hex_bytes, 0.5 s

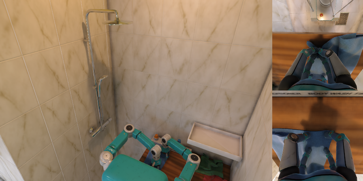R 261 1333 1113, -2 100 1, 29 1 -96, 53, tips 0 -33 123, 33 0 123, 0 33 123, -33 0 123. L 173 1317 964, 7 100 -3, -96 6 -28, 5, tips 0 7 125, 8 0 124, 0 -12 124, -14 0 121. Base. Camera 1357, 0 49 87, 100 0 0

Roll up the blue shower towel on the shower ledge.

8037FD881800800800943800800800800800800800800800800800800800800800800800800FFB800800800800800800800800800800800800800800800
